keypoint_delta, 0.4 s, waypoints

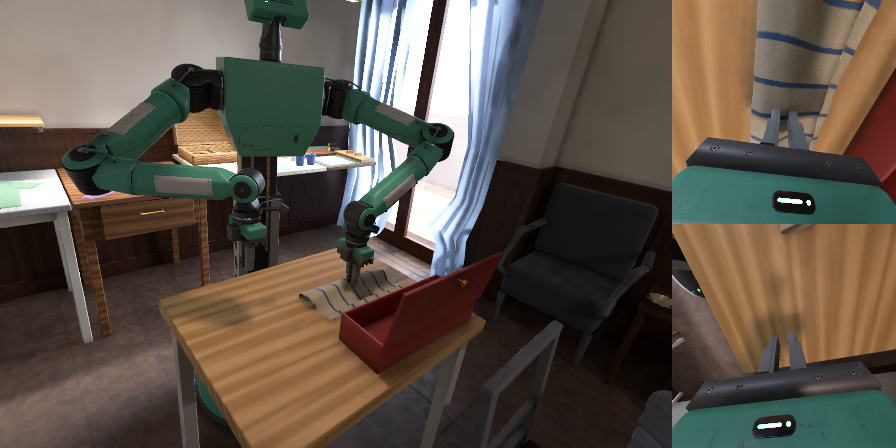R -184 460 807, 0 100 0, 63 0 -78, 14. L 102 561 943, 0 100 0, 63 -1 -77, 12. Base. Camera 605, 4 38 93, 100 -9 0

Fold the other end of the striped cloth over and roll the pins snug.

R500500500 L472504533503499498497499505 B500500500
